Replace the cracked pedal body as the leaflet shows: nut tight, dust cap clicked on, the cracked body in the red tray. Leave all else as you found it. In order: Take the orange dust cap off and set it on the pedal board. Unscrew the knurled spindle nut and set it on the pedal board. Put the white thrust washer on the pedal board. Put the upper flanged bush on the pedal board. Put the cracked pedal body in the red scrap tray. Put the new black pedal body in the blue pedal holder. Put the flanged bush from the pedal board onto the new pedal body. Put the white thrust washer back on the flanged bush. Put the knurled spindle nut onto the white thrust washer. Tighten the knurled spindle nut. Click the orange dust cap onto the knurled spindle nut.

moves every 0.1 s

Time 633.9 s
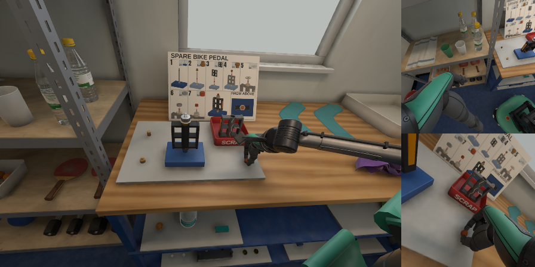C538 R548603352500600503494497600007t515529625i516558626m507543574r490540566l479539560e618536278 L383517263540591486533472410096t515512623i521394624m504394625r487393622l472396602e378531193 E472532

Rt501511497i501492497m500500498r500500499l500500498
Rt502517494i502487494m500500497r500500497
Rt502519494i502486494m500500497l501500497
Ri503486494m500500497r500500497
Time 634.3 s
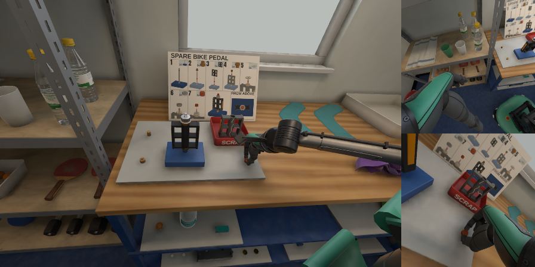C538 R548603352500600503494497600004t515530624i516556625m507543571r490540563l479539557e618536278 L383517263540591486533472410096t515512623i521394624m504394625r487393622l472396602e378531193 E472532

R500500500m500500497r500500497l501500498
R499492500m500500497l500500498
R498482500m500500497r500500497l500500498
R495468501
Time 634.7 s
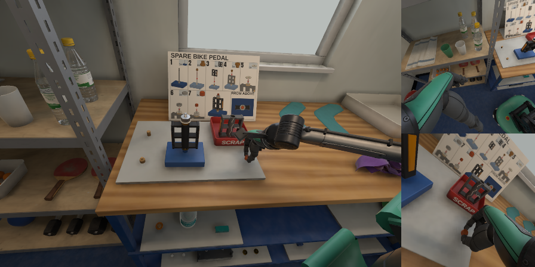C538 R547599351500600503494497600004t515531624i518556625m507543567r490540560l479540555e618536277 L383517263539591486533472410096t515512623i521394624m504394625r487393622l472396602e378531193 E472532

R491459500i501485494m500500497r500501497l500501498
R485451500
R481449500m500500497l500501498
R480447501
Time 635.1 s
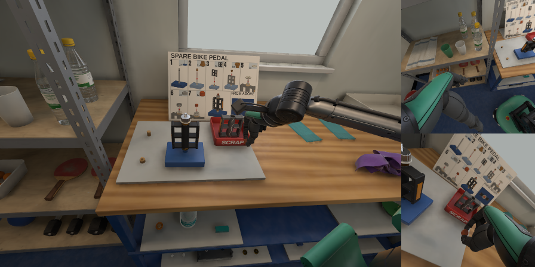C538 R542581352500600503494497600004t515531624i516556625m507543565r490541558l478541553e617535280 L383517263539591486533472410096t515512623i521394624m504394625r487393622l472396602e378531193 E472532

R479447501t503517495m500501498r500501499l500501498
R475449501
R469454501
R460465502t502517495m500501500r499501499
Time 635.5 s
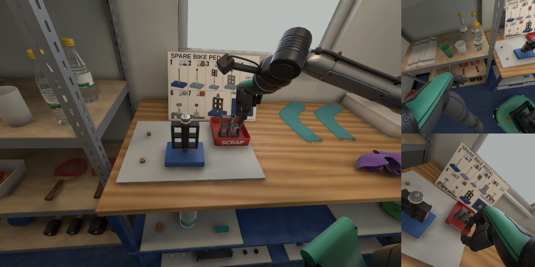C538 R529558352500600503494497600004t516531624i516557625m507545563r490542556l478542551e610532292 L383517263539591486533472410096t515512623i521394624m504394625r487393622l472396602e378531193 E472532

R452477502e465483542 Le500500499
R446490502e460483541
R445498502e456484537
R446504501e456489532
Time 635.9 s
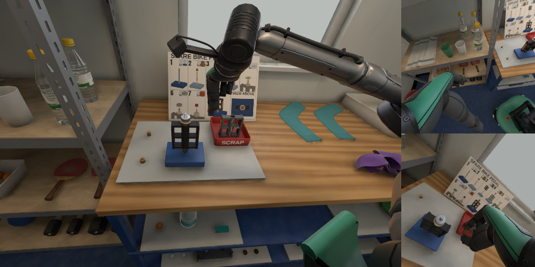C538 R510555353500600503494497600005t516531624i516557625m507545563r490542556l478542551e594525309 L383517263539591486533472410096t515512623i521394624m504394625r487393622l472396602e378531193 E472532

R451503501e460489525
R463503501e467495518
R475501501e478497511
R488501500
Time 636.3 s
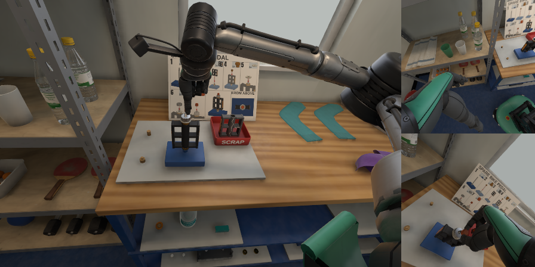C538 R494556353500600503494497600005t516531624i516557625m507545563r490542556l478542551e580522317 L383517263540591486533472410096t515512623i521394624m504394625r487393622l472396602e378531193 E472532

R496499500501501501500
R500500500
R500500500500499500500
hold
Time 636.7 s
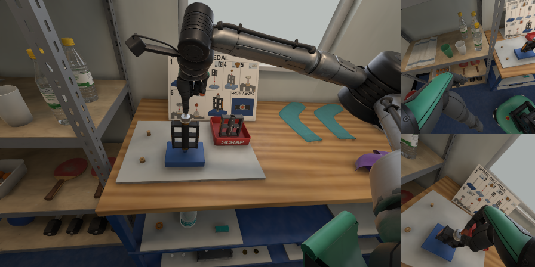C538 R493556353500600503494497600005t516531624i516557625m507545563r490542556l478542551e579522318 L383517263539591486533472410096t515512623i521394624m504394625r487393622l472396602e378531193 E472532

hold
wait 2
R501500501t501517495r500501500
R501501502
R501502502
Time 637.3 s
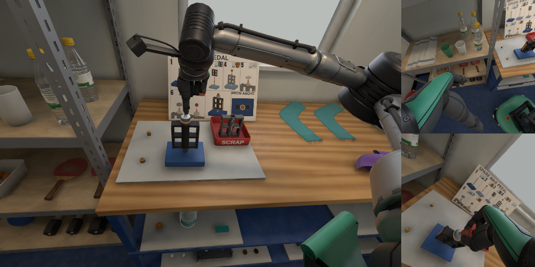C538 R493556354500600503494497600005t515531624i516557625m507545563r490543556l478542551e579522318 L383517263540591486533472410096t515512623i521394624m504394625r487393622l472396602e378531193 E472532

R501503501
R500503500
R500504499
R500504499
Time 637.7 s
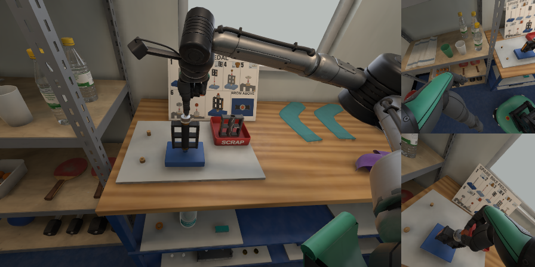C538 R493557354500600503494497600005t515531624i516557625m507545563r490543556l478542551e579523318 L383517263540591486533472410096t515512623i521394624m504394625r487393622l472396602e378531193 E472532

R500504500
R500504500
R500504500
R500504500
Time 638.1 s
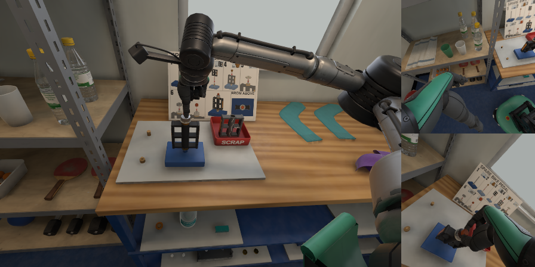C538 R493559354500600503494497600005t515531624i516557625m507545563r490543556l478542551e579523318 L383517263540591486533472410096t515512623i521394624m504394625r487393622l472396602e378531193 E472532

R500503500
hold
hold
Rt502526490i505475489l501500501
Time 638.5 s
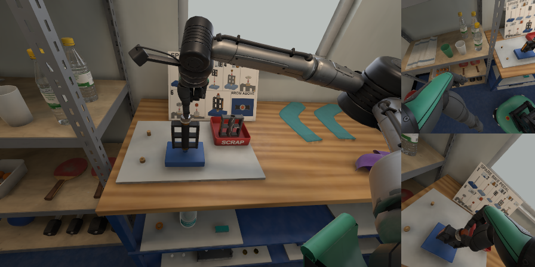C538 R493560354500600503494497600005t515531624i516557625m507545563r490543556l478542551e579524318 L383517263540591486533472410096t515512623i521394624m504394625r487393622l472396602e378531193 E472532

R501500500500501500500t504539481i508464479r500500501
Rt505540480i508463477
R501501500500500500500i508463477r500500499
Rl500500499
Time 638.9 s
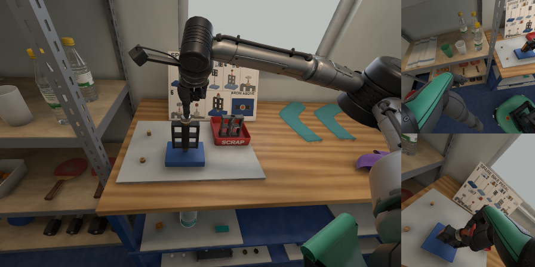C538 R493560354500600503495497600003t514532624i516556625m507545563r490543557l479542552e580524318 L383517263540591486533472410096t515512623i521394624m504394625r487393622l472396602e378531193 E472532

R501501500
R500502500
R500503500
R501504500
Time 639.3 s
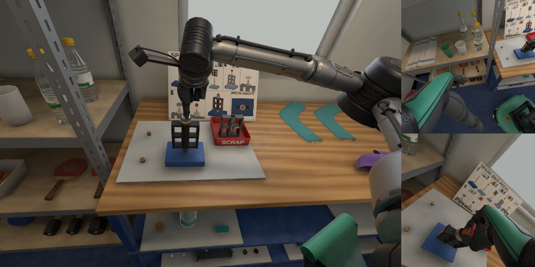C538 R493560354500600504494496600003t514533624i516556625m507545563r490543556l478542551e579524318 L383517263540591486533472410096t515512623i521394624m504394625r487393622l472396602e378531193 E472532

R501505500
R501506500
R501507500
R501508500
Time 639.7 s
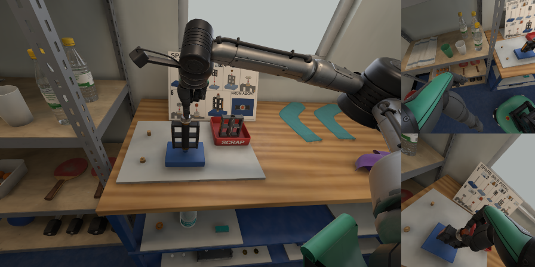C538 R493560354500600504494496600003t514533624i516556625m507545563r490543556l478542551e580524318 L383517263540591486533472410096t515512623i521394624m504394625r487393622l472396602e378531193 E472532

R501509500
R501500501500500500500
hold
R501501501499500500500
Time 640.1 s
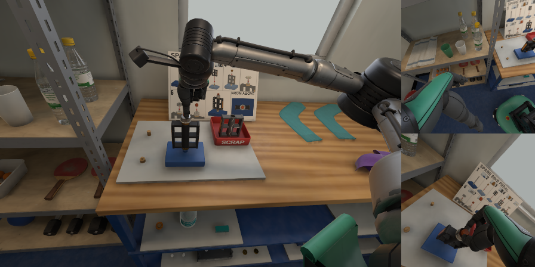C538 R493560354499600504494496600003t514532624i516556625m507545563r490543556l478542551e580524318 L383517263540591486533472410096t515512623i521394624m504394625r487393622l472396602e378531193 E472532

R501501500
hold
hold
R501501500500499499500t505531487i506470484
R501501500500498499500t502511497i502489496
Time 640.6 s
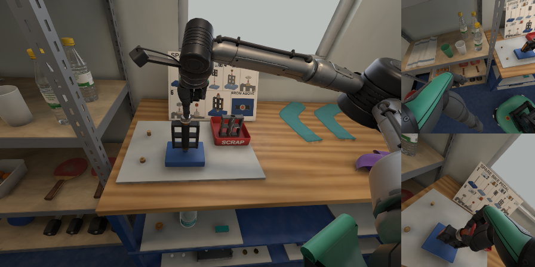C538 R493560354500600504494496600003t514532624i516556625m507545563r490543556l478542551e580524318 L383517263540591486533472410096t515512623i521394624m504394625r487393622l472396602e378531193 E472532

Rt500499500i500501500
R501501500499501500500i500501500
Rt499499500i499502500
R500498500t499499500
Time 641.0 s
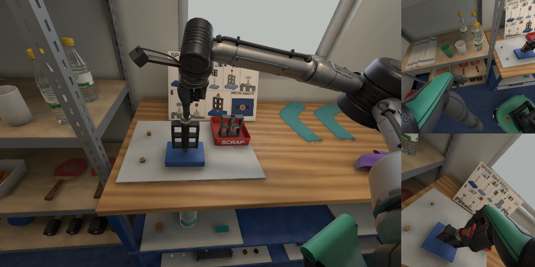C538 R493560354500600503494497600007t515530624i516559626m507545563r490543556l478542551e579524318 L383517263540591486533472410096t515512623i521394624m504394625r487393622l472396602e378531193 E472532

R500491500t499496500i499506500m500499502r500499501l500499501
R501482500t500490499i499513499m500501504r500499502l501497503
R502473499t501486500i500516500m500500505r500498506l500499504
R506466496t501488500i500514500m499499503r500499504l500499503
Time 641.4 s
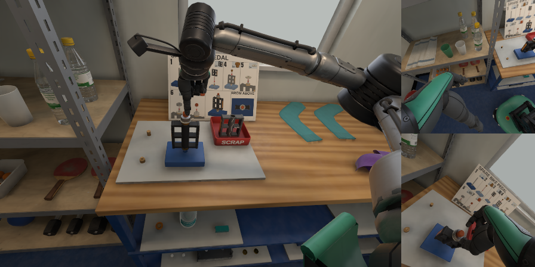C538 R493554354500600503494497600023t514520624i515571625m507545567r490541559l478539553e579522318 L383517263540591486533472410096t515512623i521394624m504394625r487393622l472396602e378531193 E472532

R517465491m499498507l501500505
R529469486t500498500m500499505r500500502
R535476483m500500504l501500504
R536483483m500500502r500500502l500500502e528499482
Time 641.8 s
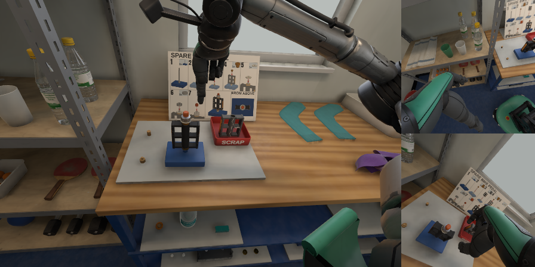C538 R503541349500600503494497600032t515514624i515579625m506544573r490541563l479539558e586520313 L383517263540591486533472410096t515512623i521394624m504394625r487393622l472396602e378531193 E472532

R529488486r500500502
R519492490r500500502
R509496495r500500502
hold
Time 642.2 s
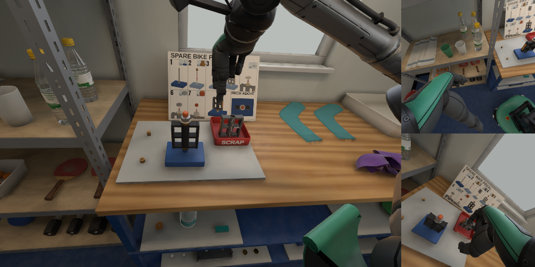C538 R512538345500600503494497600032t515514624i515579625m506543574r490541565l479539559e593521309 L383517263540591486533472410096t515512623i521394624m504394625r487393622l472396602e378531193 E472532

hold
hold
R501500500
hold
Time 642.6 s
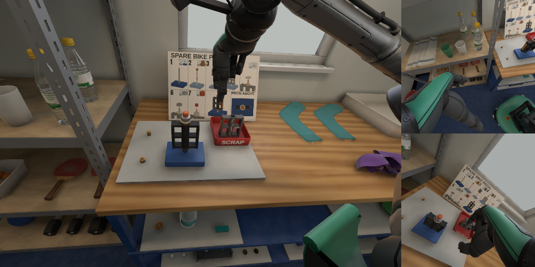C538 R512538345500600503494497600032t515514624i515579625m506543574r490541565l479539559e593521309 L383517263540591486533472410096t515512623i521394624m504394625r487393622l472396602e378531193 E472532

hold
hold
hold
hold
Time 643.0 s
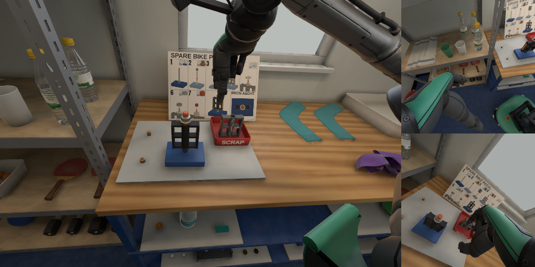C538 R512538345500600503494497600032t515514624i515579625m506543574r490541565l479539559e594521309 L383517263540591486533472410096t515512623i521394624m504394625r487393622l472396602e378531193 E472532

hold
hold
hold
hold
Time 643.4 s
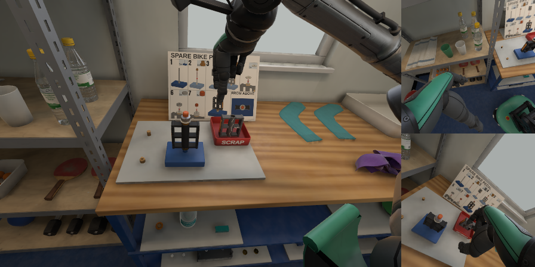C538 R512538345500600503494497600032t515514624i515579625m506543574r490541565l479539559e593521309 L383517263540591486533472410096t515512623i521394624m504394625r487393622l472396602e378531193 E472532

done
